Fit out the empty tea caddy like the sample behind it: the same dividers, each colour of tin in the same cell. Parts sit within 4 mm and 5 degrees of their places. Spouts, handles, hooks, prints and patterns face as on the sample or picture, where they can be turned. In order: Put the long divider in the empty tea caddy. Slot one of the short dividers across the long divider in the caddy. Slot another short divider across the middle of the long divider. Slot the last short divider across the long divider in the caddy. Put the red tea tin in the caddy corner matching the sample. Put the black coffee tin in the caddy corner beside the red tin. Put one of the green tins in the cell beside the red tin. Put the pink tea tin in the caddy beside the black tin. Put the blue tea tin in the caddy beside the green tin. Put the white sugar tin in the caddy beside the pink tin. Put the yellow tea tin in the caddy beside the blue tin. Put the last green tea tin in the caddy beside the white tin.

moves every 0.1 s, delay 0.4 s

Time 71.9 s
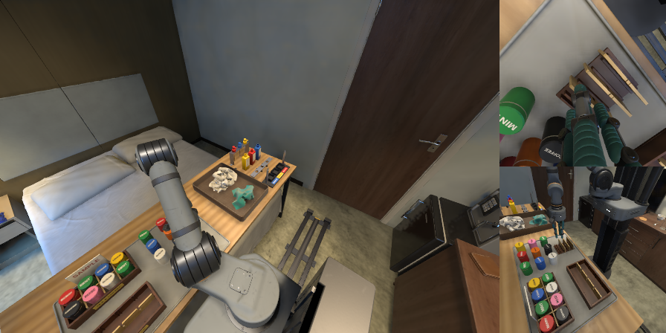C541 R434703344500600500579500438029e436570340

R499522499
R499519500
R500513499
R500507500500500500471
R500504500
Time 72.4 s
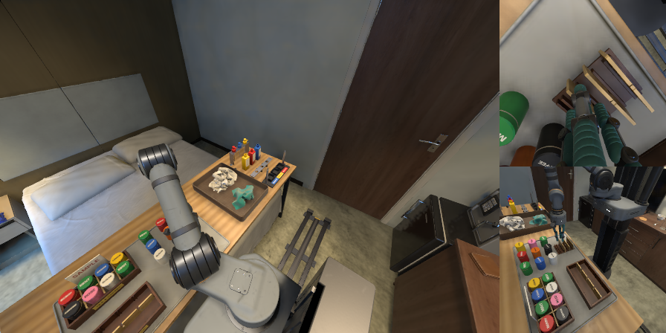C541 R433711342500600500579500439029e433576343

R500502500
hold
hold
hold
R500494500
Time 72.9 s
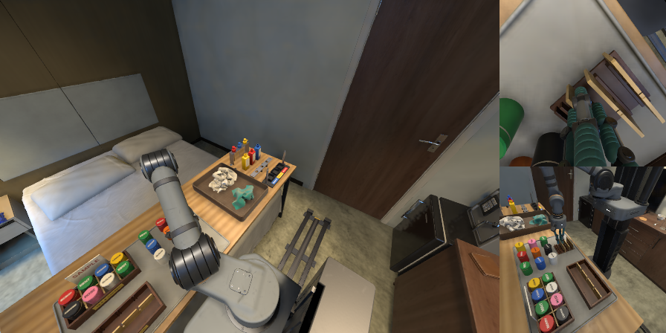C541 R433716342500600499579500439018e431583346

R500487500
R499478498500498500500
R496471495500496500500
R488473485500490500500
R480480475500485500500
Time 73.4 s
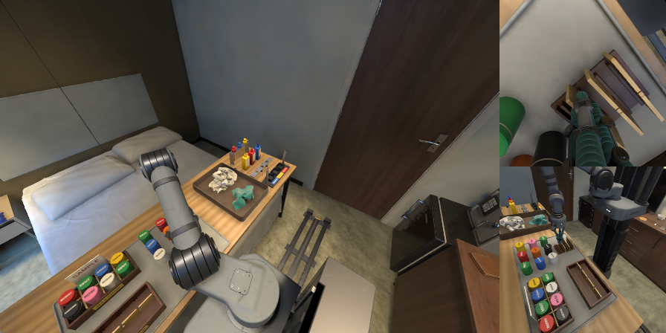C541 R433714342500600500579500439010e431582346

R474487470500482499500
R472492467500481499500
R472495467500481500500
R473497468500481500500
R471498468500481500500
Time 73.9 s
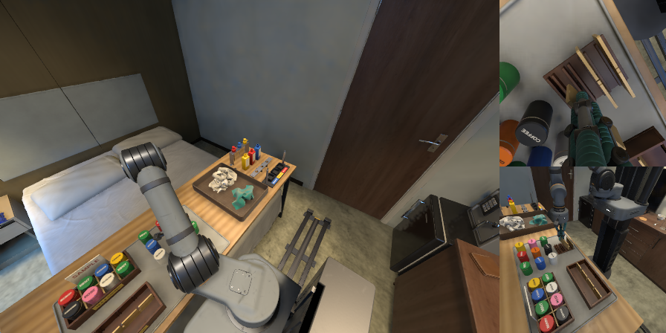C541 R427702335500600500588500453010e431569334

R470499467500482500500
R470499467500482500500
R471499468500481500500e493505457
R472499467500481501500e493505460
R472499465500481501500e490504465
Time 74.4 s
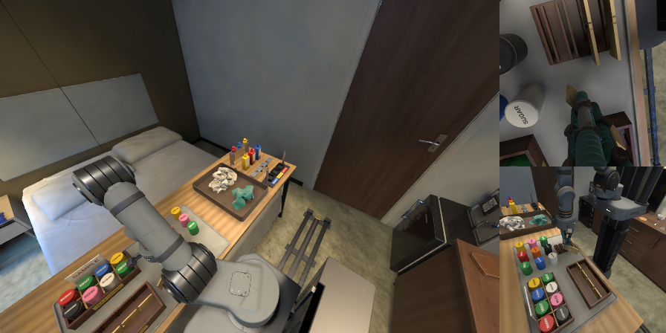C541 R411700317500600500599500488010e419567315

R471500467500481501500
R471500468500482500500
R471500467500482500500
R471499467500481501500
R472499467499481501500
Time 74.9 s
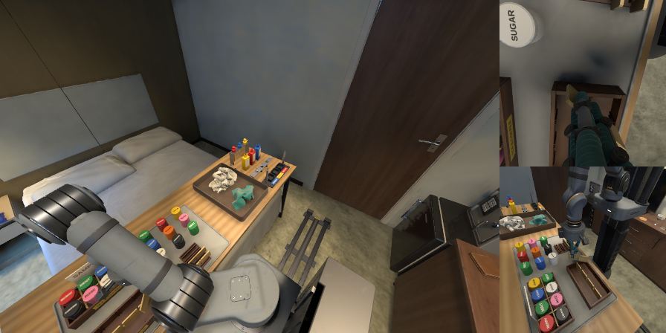C541 R396700300500600500597500522010e413569295

R472500468499482501500
R472500468499482501500
R472500467500481500500
R473499469500483500500
R477500473500485501500
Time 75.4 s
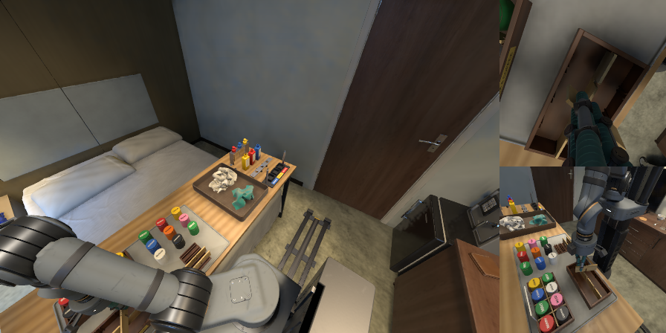C541 R380700282500600500584500555010e407572279

R484501481499490501500
R491502490
R496502496
hold
hold
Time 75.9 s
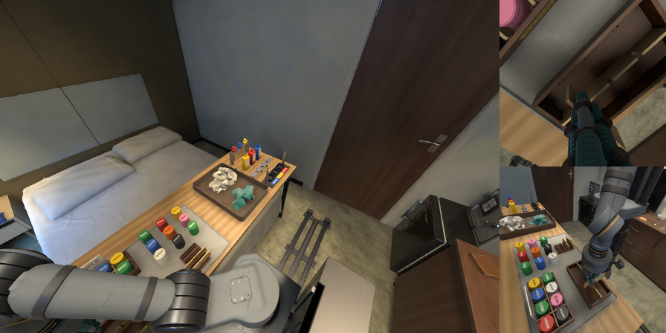C541 R367700266500600501563500578010e403578268

hold
R500502502
R499506503
R498509502500499500500
R499512501
R500514500
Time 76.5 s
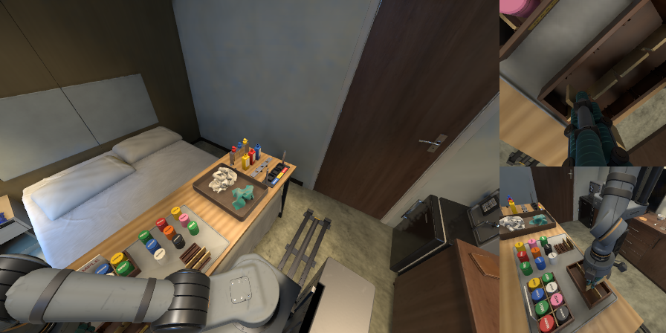C541 R365701264500600500562500579010e401579266

R500516500
R499516500
R499516500
R499516500
R500515500
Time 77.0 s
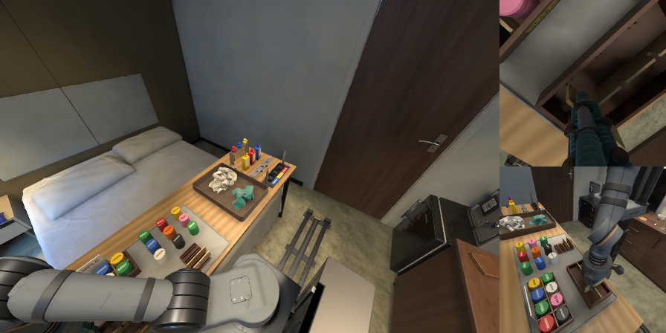C541 R365706265500600500561500579010e399583267

R500513500
R500508499
R500504500
R500501500
hold
